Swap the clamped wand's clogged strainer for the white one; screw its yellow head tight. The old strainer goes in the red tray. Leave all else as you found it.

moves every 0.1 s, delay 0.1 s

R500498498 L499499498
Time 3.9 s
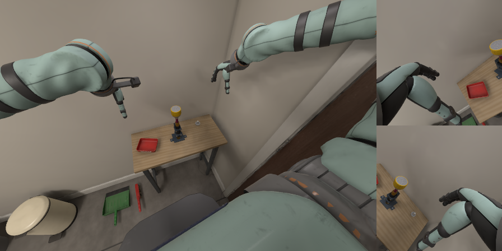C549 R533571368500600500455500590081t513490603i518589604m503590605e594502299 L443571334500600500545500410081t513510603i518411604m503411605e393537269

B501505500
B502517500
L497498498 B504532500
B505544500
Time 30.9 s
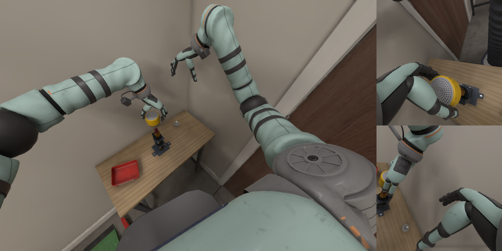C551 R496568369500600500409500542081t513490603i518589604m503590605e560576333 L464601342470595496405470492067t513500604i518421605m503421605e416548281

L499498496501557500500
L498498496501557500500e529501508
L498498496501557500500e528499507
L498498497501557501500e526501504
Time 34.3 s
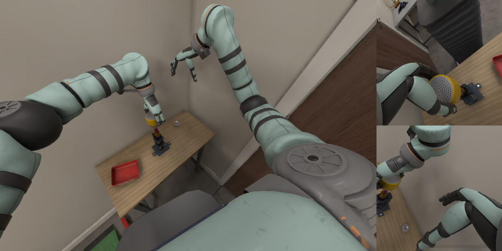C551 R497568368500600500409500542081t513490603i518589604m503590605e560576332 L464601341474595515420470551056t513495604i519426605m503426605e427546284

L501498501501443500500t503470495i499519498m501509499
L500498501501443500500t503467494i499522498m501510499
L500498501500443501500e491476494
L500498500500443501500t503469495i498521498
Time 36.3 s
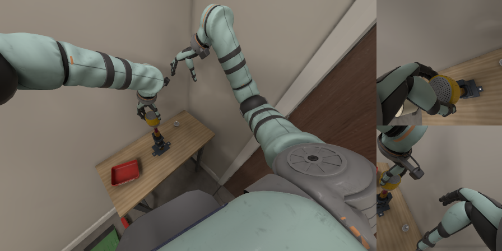C551 R496568369500600500409500542081t513490603i518589604m503590605e560576333 L463601342529595490590469469056t513494604i517425605m503425605e437518281

L500498499499502499500t500501500i500499500m500499500
L500498499499507499500t500501500i500498500m500498500
L501499499500526499500t500502500i500498500m500497500
L501499499500544500500t500506500i500496500m500495500
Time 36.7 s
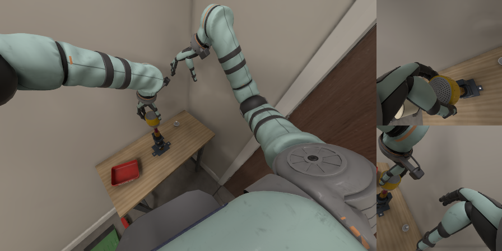C551 R496568369500600500409500542081t513490603i518589604m503590605e560576333 L463601342529595488588469464060t513496604i517423605m503424605e436518281

L501498499502552501500t500505500
L501498499505554502500t500502500i500499500m501498500
L501499498507554501500i500501500m501501500
L501499497507554500500m500502500
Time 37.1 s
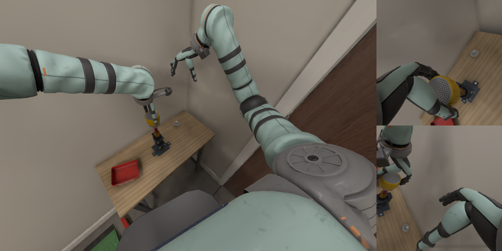C551 R496568369500600500409500542081t513490603i518589604m503590605e560576333 L464601342511596475540472413069t512501604i517420605m503419605e424521280

L501499497507553499500m500502500
L501499498507553498500
L500499498506554496500
L499499497505554495500
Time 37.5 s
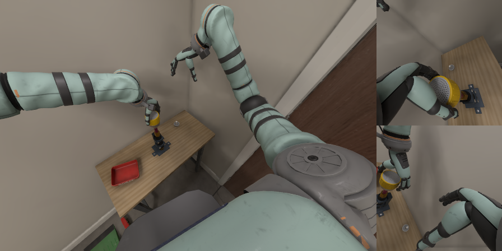C551 R496568369500600500409500542081t513490603i518589604m503590605e560576333 L464601342494598484462483409067t512500604i517421605m503421605e408533276

L499499497505553494500
L499499498504554493500
L499499498503554493500
L500499498502550493500
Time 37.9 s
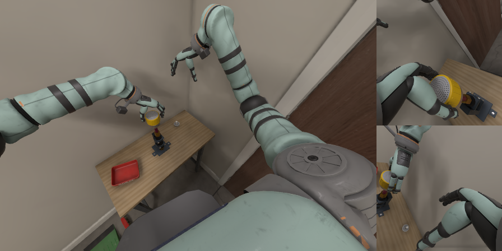C551 R497568369500600500409500542081t513490603i518589604m503590605e560576333 L464601342495600496406494466067t512500604i517421605m503421605e406551276

L501499498501532495500
L501499498500511499500
hold
hold
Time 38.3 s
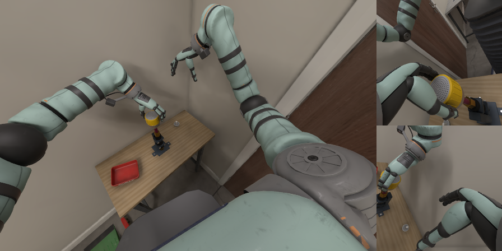C551 R496568369500600500409500542081t513490603i518589604m503590605e560576332 L464601342501600499401502515067t512500604i517421605m503421605e415556280

hold
hold
Lt500494500i500507500m500506500
Lt500489500m500511500
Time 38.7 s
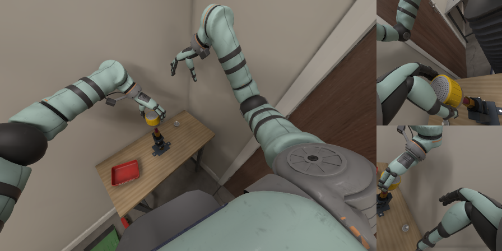C551 R496568369500600500409500542081t513490603i518589604m503590605e560576333 L464601342501600499401501514067t512500604i517421605m503421605e415556280

L499498498t500495500i500506500m500505500
L499498498501499501500t500501500i500506500m500505500
L500498498501498501500t500493500m500501500
L500498498500493500500t501478498i500513499m500506499
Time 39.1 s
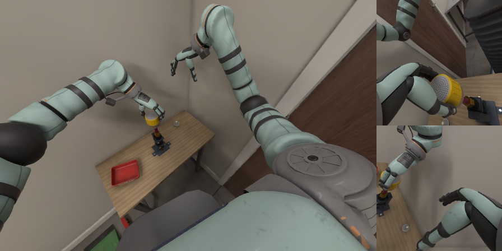C551 R496568369500600500409500542081t513490603i518589604m503590605e560576333 L464601342500600500401500514055t512496604i517428605m503429605e415556280

L499499498500473500500t503465493i500520497m500510498e476495489
L499499498500453500500t504463492i499522497m500511498
L499498498500445500500t504463491i499523496m500512498
L500498498501444500500t504466493i499522497
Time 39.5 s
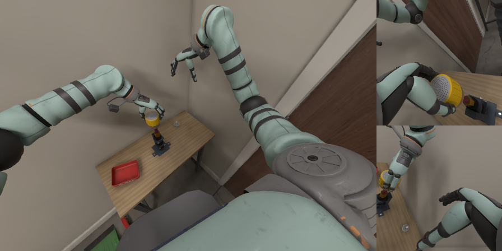C551 R496568369500600500409500542081t513490603i518589604m503590605e560577332 L464601342499600499403499474051t512493604i518430605m503430605e405553275

L500499498501447500500t504471494i499520497m501511498
L501499497500450500500t504476496i499516498m501508499
L501499497500450500500t504481498i499513499m501507499
L501499498500447500500t504485499i500511499m500506499
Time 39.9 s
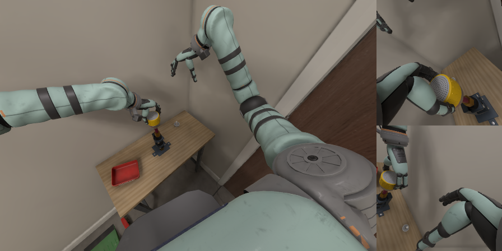C551 R496568369500600500409500542081t513490603i518589604m503590605e560577333 L464601342500600499453499412051t511493604i517429605m503429605e401537272

L501498498500445500500t504488499i500509499m500505499
L501498498500443501500e547480518
L501499499500443502500t503484499i499512499m501507499
L501498499500442502500t503477497i499517499m501510499
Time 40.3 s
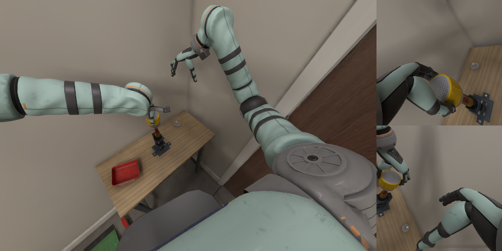C551 R497568369500600500409500542081t513490603i518589604m503590605e560576333 L464601342502600499534499406052t512493604i518428605m503429605e416527278

L501496499500455502500t503475497
L501494499500479501500t503474496i500518498
L501494499
L500496498t503473495i500519497m500511498
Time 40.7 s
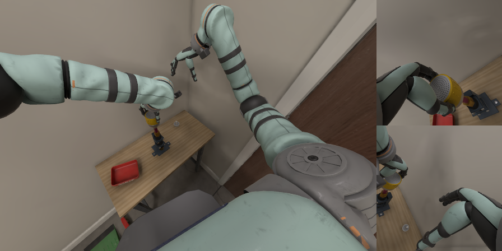C551 R496568369500600500409500542081t513490603i518589604m503590605e559576333 L463600342501600500582499443051t512493604i517429605m503429605e432523282

hold
hold
Lt502475496i500518498m501509498
Rt500505501i500495501m500494500 L500494499t502478497i500516498
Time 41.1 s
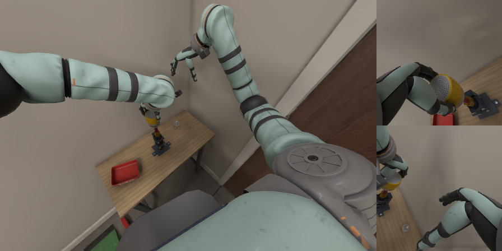C551 R496568369500600500409500542081t513490603i518589604m503590605e560576333 L464599342501600500583499444051t513493605i517429605m503430605e433523282

Rt500511501i500489501m500489500 L500488499t502480498i499514499m501508499
Rt500511501i500488501m500488500 L499478498t502481498m501507499
Rt500512500i500489500m500488500 L497465498t501482498i499513499
R496500496t500511500i500489500m500488500 L489458497500501500500t501478497i500515498
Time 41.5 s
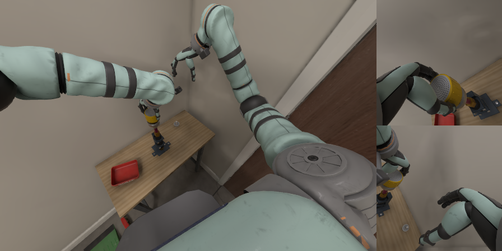C551 R496568369500600500409500542068t513499605i518579606m503580605e560576333 L463595341501600500583499444051t513493605i517429605m503430605e432520281

R492503492t500511500i500489500m500488500 L476457495500503500500t501474496i500517498m500509499
R483508485t500512500i500489500m500488500 L466460493500505500500t501473495i499518497m500510498
R473514477t500511500i500490500m500493500e486515495 L461463492500506500500
R467519471i500494500m500495500e481519492 L460464492500505501500t502474496
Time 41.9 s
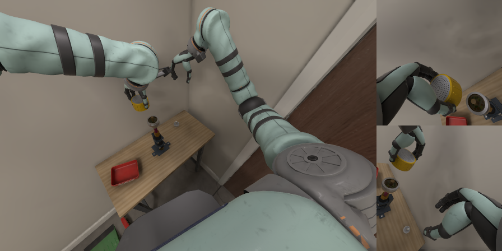C551 R492570366500600500409500542041t513512605i518565606m503565605e558578332 L454577340501600500580499440051t513493605i518429605m503430605e422510274

R463521468t500503500i500497500m500496500e478520491 L461465492499505501500i500517498m501509498
R463523467i500497499m500498499e476520490 L463466492499505500500t501476496i500516498m501508498
R463523467t501508498i500493498m500496499e475519489 L465468493500505500500t501477497i500515499
R466524470t500501500i500500499m500499500e476519487 L472474494500504500500i499514498m500507499
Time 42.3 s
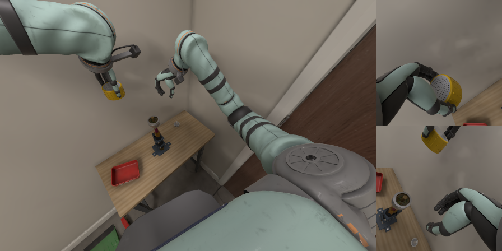C551 R477581353501600500409500542028t513519605i518559605m504559605e549587329 L437562337500600499575499433051t513494604i518430605m503430605e409504264

R471527474i500502501e480521484 L482483496500502500500
R480527482e487521483 L490490498
R492524492500501501500e495518485
R499519497
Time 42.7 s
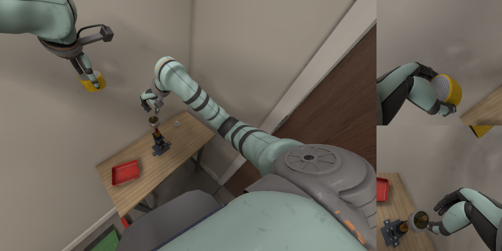C551 R464593342501600500409500542025t513521605i518558605m504558605e541595322 L428554336501600500572499430051t513493604i517429605m503430605e403503258

R501511499
R501505499
L500498498500501500500
hold
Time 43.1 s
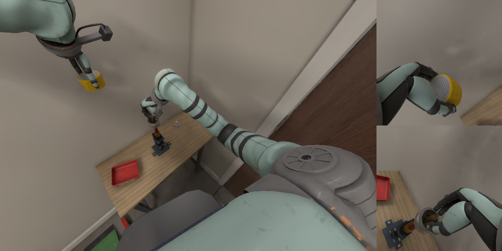C551 R464599341500600500410500543026t513520605i518558606m504558605e541600319 L428554336500600500572500431051t513493604i517429605m503430605e402503258

hold
hold
hold
hold
R502498500 L502499500t500478497
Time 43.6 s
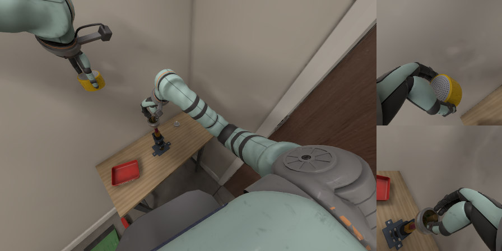C551 R464599341500600500410500543026t513520605i518558606m504558605e542600319 L428554336500600499571499430051t513493604i517429605m503430605e402503258

hold
hold
Lm501508499
hold
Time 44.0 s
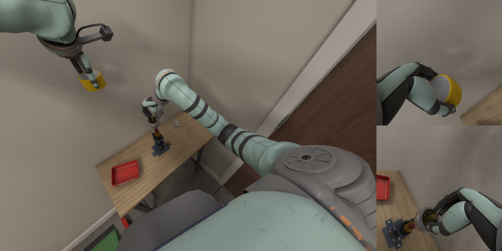C551 R464599342500600500410500543026t513520605i518558606m504558605e542600319 L428554336500600499571499430051t512493604i517429605m503430605e402503258

Rt500504500i500496500m500498500
R501501499t500506500i500494500m500495500
R501503498i500493500
R500503498t500505500i500493500m500495500
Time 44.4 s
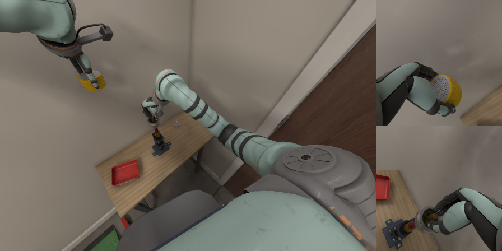C551 R464600342500600500410500543018t513524605i518554606m504555605e542600319 L428554336500600499571499430051t512493604i517429605m503430605e402503258

R500502499t500505500i500494500m500495500
Rt500505500m500495500
Rt500501500i500497499m500499500
Rt500504498i500495498
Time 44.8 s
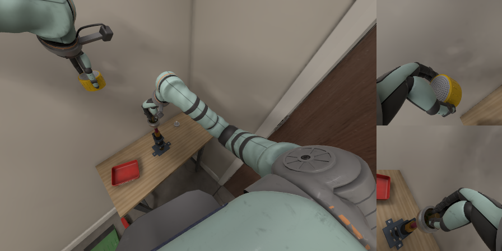C551 R464601342500600500410500543008t513529605i518549606m504549605e542601318 L428554336500600499571499430051t512493604i517429605m503430605e402503258

R501498499t500505498i500494498m500500499 L501498499
R501491499
R499481497500499500500t501506498i499494498m500498499
R491474490500498500500
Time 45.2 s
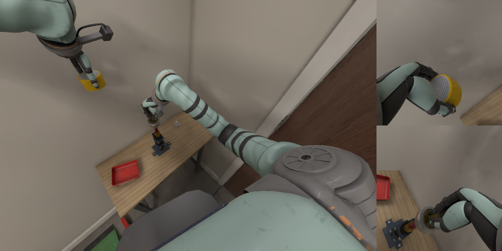C551 R464599341500600500410500543007t512530604i518548606m504550604e542600319 L428554336500600499571499430051t512493604i517429605m503430605e402503258

R481473480500498500500m500499500e477484508
R470489470500496500500t502507498i499494498e471493498 Lt502478498
R463508463500494500500e470504488
R463523463500494500500m500499499e477510484
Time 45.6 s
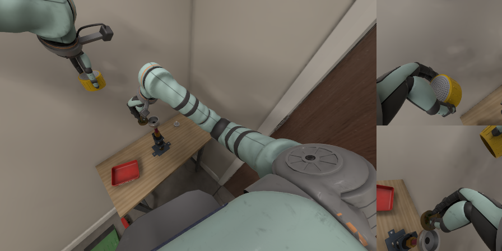C551 R454593332500600500407500538006t512530604i517547606m503549605e533594321 L428554336500600499571499430051t512494604i517430605m503430605e402503258

R467534466500494500500t502508498i500493498m500498500e488510487 Lt502476496i500515498
R474543472500494501500t502509497i500492497m500498499e499507493 Lt503473495i500517498m500509498
R478549477499494501500t502510497e503508494 Lt503471495i499518498m500510498
R480551479499494501500i499492497m500497499e501507495 Lt503472495
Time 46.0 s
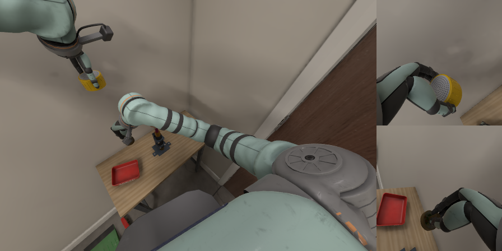C551 R440610318501600500404501529005t513530604i518547606m503549605e527598316 L428554336500600500571499430051t513493604i518430605m503430605e403503258

R481551479500494501500e499504496 Lt502474496i499518498m501509498
R482552481500494501500e496504494 Lt501476496i499516498
R484553483500495501500e494509488 Lt501478497i500515498m501508498
R488554487500497501500 Lt501480498i500514499m501507499
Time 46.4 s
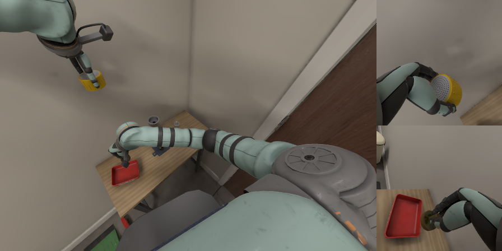C551 R431633309501600500402501520005t513530604i518547606m503548605e526600313 L428554336500600499571499430051t513493605i517429605m503430605e403503258

R493551492500498501500 Li499513499
R498538496 Lt501478497i499514498
R501524499 Lt501476497i499516498m500508499
R502511500t502508498i500493498m500498499 Lt501474496i499517498m500509498
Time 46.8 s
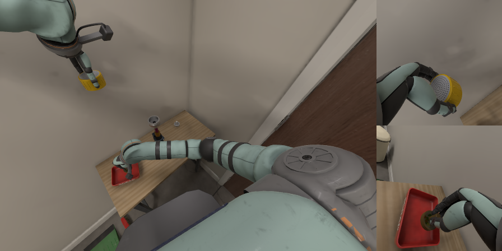C551 R428653306500600500402500518005t513530604i518547606m503548605e524605307 L428554336500600499571499430051t513493605i518430605m504430605e403503258

Rt501506498i500494498m500499499
R501499500
hold
R501500500
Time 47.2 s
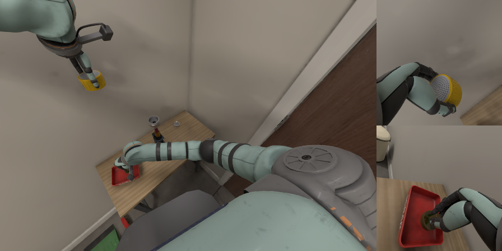C551 R428655306500600500402500518005t513530604i518547606m503549604e524606306 L428554336500600499571499430051t512493604i517430605m503430605e403503258

R501507500 Lt502475497i500516498
R501515499
R501515499
R501512499
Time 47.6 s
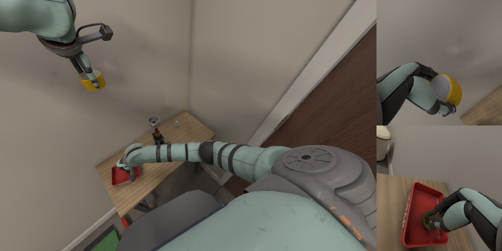C551 R428660306500600500402500518005t512530604i518546606m503549604e524607305 L428554336500600499571499430051t513493605i518430605m503430605e403503258

R501508499
R500504499 Lt502473495i499517497
Lt502472495i499518497
Rt502507498m501498499 Lm501509498
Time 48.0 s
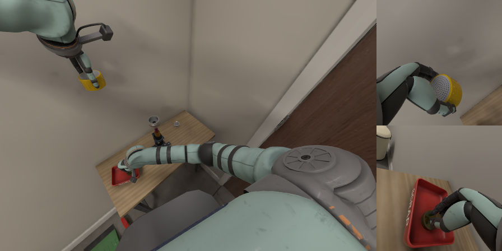C551 R428663306500600500402500518005t512530604i518546605m503549604e523608304 L428554336500600500571499430051t513493605i518430605m503430605e403503258

Rt503508498
Rt503509497i499494498m500497499 Lt502473496
Rt502507498i499495498m500498499 Lt502474496i499517498
Rt500502500i500498500m500499500 Lt502475496i499516498m501508499
Rt500499500i500501500m500501500
Rt500499500i500502500m500502500
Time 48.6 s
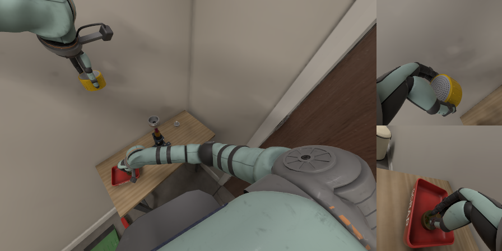C551 R428663306500600500402500518006t513530604i518546606m503549604e523608304 L428554336500600499571499430051t513493605i518430605m504430605e403503258

Rt500498500i500502500m500502500
Rt500498500i500503500m500503500
Rt500494500i500507500m500506500
Rt500492500i500511500m500508501
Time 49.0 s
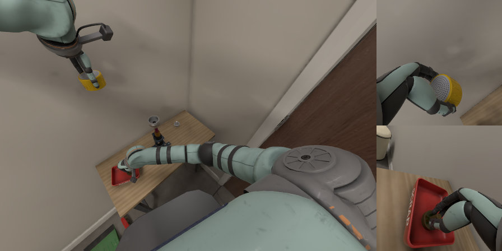C551 R428663306500600500402500518011t513527604i518549606m503552604e523608303 L428554336500600499571499430051t513493605i518430605m504430605e403503258

hold
hold
Rt500498500
Rm500501500
Ri499500500
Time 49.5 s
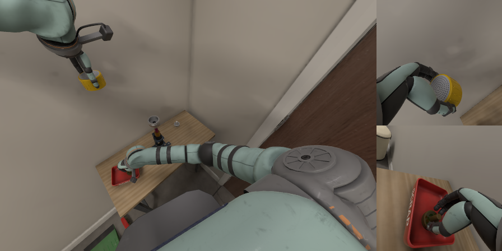C551 R428663306500600500402500518027t512520604i518559606m503559605e523608303 L428554336500600499571499430051t513493605i518430605m504430605e403503258

hold
R501497499
R501491499
R502481500
R506467501500501500500
R513458501500503500500
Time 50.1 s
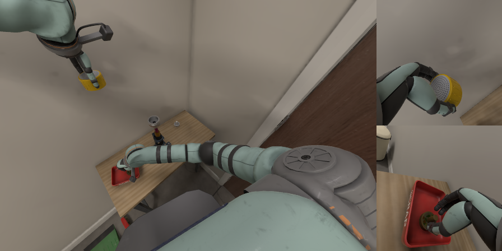C551 R428659306500600500402500518027t512520604i517559606m503560605e524607305 L428554336500600499571499430051t513493605i518430605m504430605e403503258

R531467504500508500500
R548482508500513499500
R556492509500515499500
R559497510500515500500e552510496
